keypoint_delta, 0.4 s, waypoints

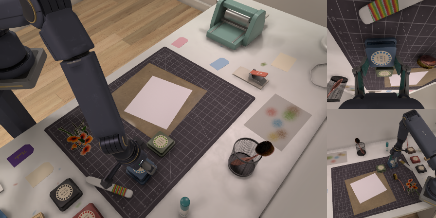R -87 692 337, 18 96 23, -79 0 62, 63. Camera 728, -3 78 62, 100 3 0

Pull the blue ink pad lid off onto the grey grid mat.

R500480500490499508510499492
